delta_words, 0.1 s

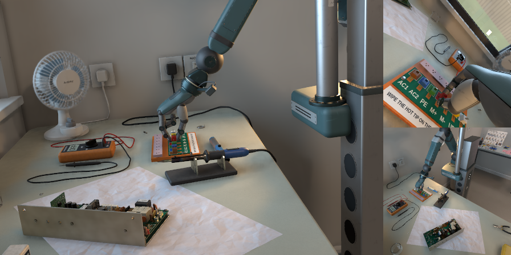R -85 385 1274, -3 100 5, -100 -2 -7, 1, tips 16 35 124, 16 58 124, 7 45 63. Base. Camera 417, -2 27 96, 100 9 0

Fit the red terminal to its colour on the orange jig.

R right 0 tipright 1 close 1t501512496i502489496m500500501 B500500500
